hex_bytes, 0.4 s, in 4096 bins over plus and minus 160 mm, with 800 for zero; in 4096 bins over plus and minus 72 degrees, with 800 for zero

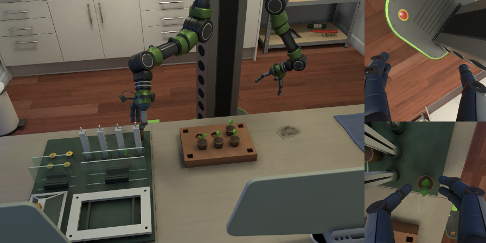R -193 806 987, -24 97 -9, -37 0 93, 50, tips 0 -34 145, 12 33 147, -12 33 147. L 474 1078 1642, -31 94 14, -86 -34 38, 126, tips 0 75 145, 12 -74 147, -12 -74 147. Base. Camera 1640, -2 63 78, 100 3 0

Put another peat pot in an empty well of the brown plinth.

7A47FB96F8048058109A5800800800800800800800800800800800800800800800000800800800800800800800800800800800800
